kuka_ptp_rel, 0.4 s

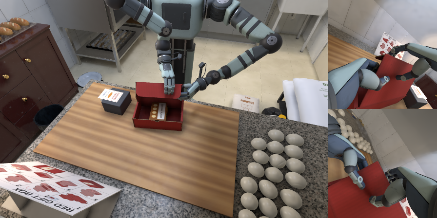R joints 116 3 60 122 62 47 3, 463 24 944, 32 2 -95, 87 39 30, 50, tips 12 8 104, 18 71 106, 3 71 106, -11 71 102. L joints 67 58 63 119 -30 6 -31, 439 49 918, 1 -99 -14, -99 -3 12, 2, tips 15 -36 102, 18 -52 104, 4 -49 104, -11 -48 102. Torso joints 734. Base. Camera 1084 136 1514, -65 -15 -75, -19 98 -2

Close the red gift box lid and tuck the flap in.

R: PTP_REL {A1 0.00, A2 -0.25, A3 0.01, A4 0.45, A5 0.39, A6 0.14, A7 0.77}
R: GRIP(47.6)
R: SET_index({index_x -0.6, index_y -0.5, index_z -1.0})
L: PTP_REL {A1 -0.25, A2 -0.49, A3 0.03, A4 -0.40, A5 -0.59, A6 -0.25, A7 -0.44}
L: GRIP(0.0)
L: SET_thumb({thumb_x 1.6, thumb_y 0.2, thumb_z 0.1})
L: SET_index({index_x -0.3, index_y 0.9, index_z 1.2})
L: SET_middle({middle_x -0.4, middle_y 1.0, middle_z -0.9})
